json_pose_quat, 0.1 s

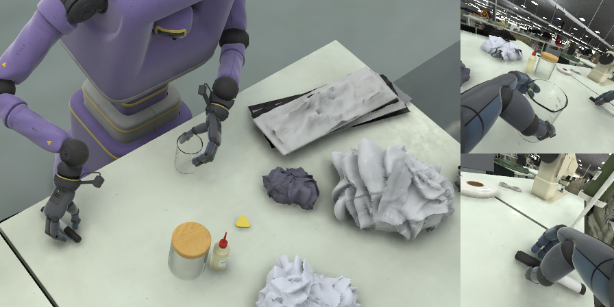R 456 -535 18, 33 5 -94, 17 -99 0, 28, tips 17 18 105, 26 62 106, 7 62 106. L 468 -156 85, -14 -84 -53, -99 17 0, 65, tips 18 0 106, 26 -81 107, 7 -81 107. Camera 1252 -972 1527, -39 49 -78, 65 75 15
{"right": {"position": [0.456, -0.535, 0.018], "rotation": [0.013, -0.981, -0.085, -0.171], "gripper": 0.028, "thumb": [0.017, 0.018, 0.105], "index": [0.026, 0.062, 0.106], "middle": [0.007, 0.062, 0.106]}, "left": {"position": [0.468, -0.156, 0.085], "rotation": [0.372, 0.565, -0.666, 0.314], "gripper": 0.065, "thumb": [0.018, 0.000, 0.106], "index": [0.026, -0.081, 0.107], "middle": [0.007, -0.081, 0.107]}}

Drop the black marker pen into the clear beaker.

{"right": {"position": [0.456, -0.534, 0.013], "rotation": [0.016, -0.982, -0.085, -0.170], "gripper": 0.021, "thumb": [0.017, 0.021, 0.105], "index": [0.026, 0.058, 0.106], "middle": [0.007, 0.058, 0.106]}, "left": {"position": [0.467, -0.156, 0.085], "gripper": 0.050, "thumb": [0.018, -0.017, 0.107], "index": [0.026, -0.068, 0.106], "middle": [0.007, -0.073, 0.106]}}
